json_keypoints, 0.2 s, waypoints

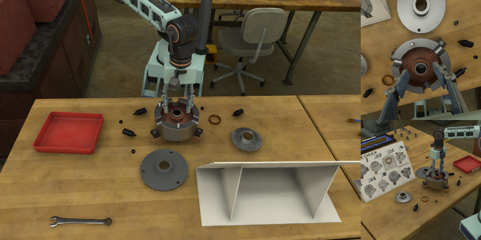R 470 100 999, 0 0 -100, 22 -98 0, 64. Base. Camera 1079 175 1583, -68 -7 -73, -16 99 6
{"arm": {"points": [470.5, 99.9, 1119.1, 460.7, 140.6, 999.1, 479.2, 58.8, 999.1]}, "base": [0.0, 0.0, 0.000]}

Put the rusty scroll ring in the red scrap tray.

{"arm": {"points": [470.6, 99.8, 1089.5, 461.0, 140.6, 969.5, 479.5, 58.9, 969.5]}}
